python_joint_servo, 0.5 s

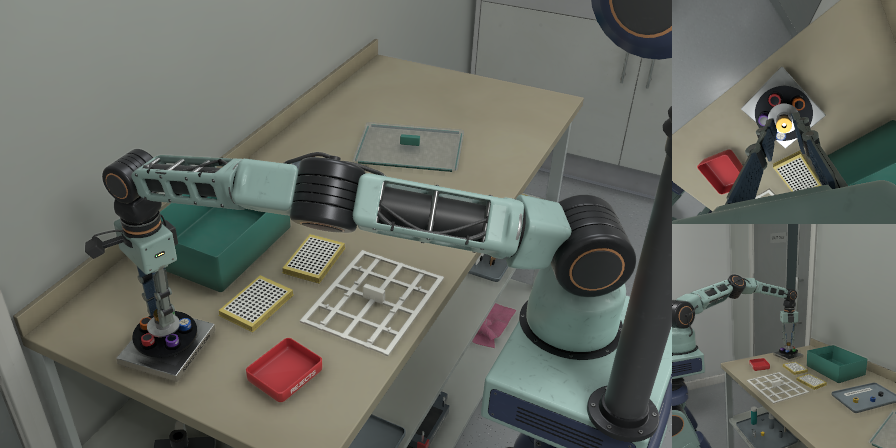R joints -31 74 -48 43 47 76 109, 693 181 97, 1 -1 -100, 94 -33 1, 29. Torso joints 407. Base. Camera -130 913 1035, 43 -69 -59, -86 -51 -3
arm.servo_j([-0.541, 1.296, -0.841, 0.746, 0.824, 1.326, 1.906])
arm.gripper.move(0.029)
torso.move(0.407)
base.move(0.000, 0.000, 0.000)

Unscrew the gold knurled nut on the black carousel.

arm.servo_j([-0.533, 1.285, -0.814, 0.751, 0.799, 1.317, 1.791])
arm.gripper.move(0.018)
